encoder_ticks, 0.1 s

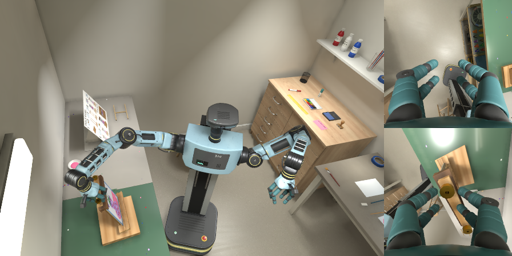R joints -41 126 25 52 133 -105 66, 440 -518 418, -21 22 -95, 10 -97 -24, 36, tips 18 -26 131, 19 26 131, -19 25 131, -19 -25 131. L joints 32 131 4 119 -46 87 -50, 340 336 552, 31 0 -95, 26 -96 9, 36, tips 19 26 131, 19 -26 131, -19 -26 131, -19 26 131. Torso joints 795. Base. Camera 1033 -101 1589, -71 -2 -70, -15 98 12
1578,3481,2328,2642,3557,852,2802,36,18,-26,131,19,26,131,-19,25,131,-19,-25,131,2415,3536,2088,3406,1528,3033,1475,36,19,26,131,19,-26,131,-19,-26,131,-19,26,131,795,0,0,2048

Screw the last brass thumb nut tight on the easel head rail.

1564,3465,2378,2646,3493,860,2409,35,18,-26,131,19,26,131,-19,25,131,-19,-25,131,2416,3536,2088,3406,1528,3034,1475,36,19,26,131,19,-27,131,-19,-26,132,-19,26,131,795,0,0,2048
